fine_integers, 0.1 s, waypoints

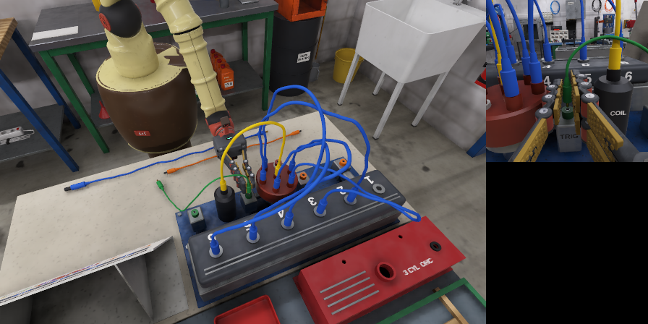R 551 432 111, 93 36 1, 36 -93 0, 11. Base. Camera 949 444 659, -65 -3 -76, -2 100 -2
55081,43241,11130,-20111,-3664,-20293,1144,0,0,0

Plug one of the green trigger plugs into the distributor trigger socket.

55073,43169,10741,-20150,-3619,-20318,0,58,-13,-1
